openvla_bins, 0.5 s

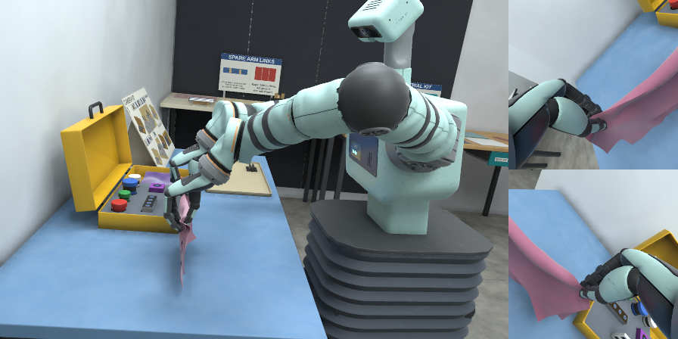R -167 49 1000, -10 96 28, -98 -5 -17, 0, tips 14 33 105, 20 41 105, 3 38 105. L -141 106 822, -11 95 28, 98 6 17, 0, tips 13 -31 105, 19 -42 105, 3 -41 105. Base. Camera 488, 11 -96 -28

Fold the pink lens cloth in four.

106 126 122 128 134 131 0 128 128 128 128 128 128 128 128 128 101 124 121 126 135 130 0 128 128 128 128 128 128 128 128 128 128 128 128
